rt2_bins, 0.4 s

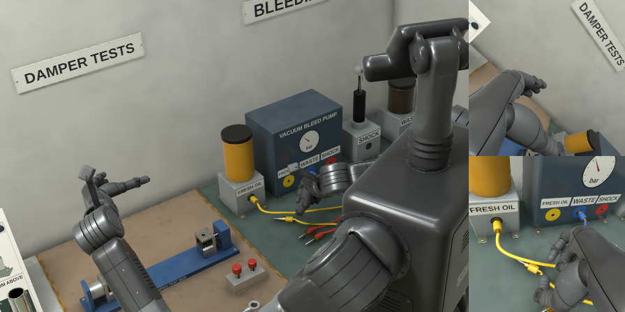R 453 -308 67, 37 24 -90, 54 -84 0, 11, tips 17 28 106, 18 66 108, 7 44 74, -10 40 66, -22 39 60. L 589 141 386, 14 -97 -17, -96 -18 21, 96, tips 15 12 123, 21 -106 124, 4 -106 125, -13 -107 122, -28 -104 102. Base. Camera -305 806 1124, 55 -63 -54, -79 -61 -8

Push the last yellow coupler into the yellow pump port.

0 125 150 103 128 128 143 224 128 128 128 128 128 128 128 128 128 128 128 128 128 128 128 128 128 128 128 128 128 0 128 128 128 128 128 128 128 128 128 128 128 128 128 128 128 128 128 128
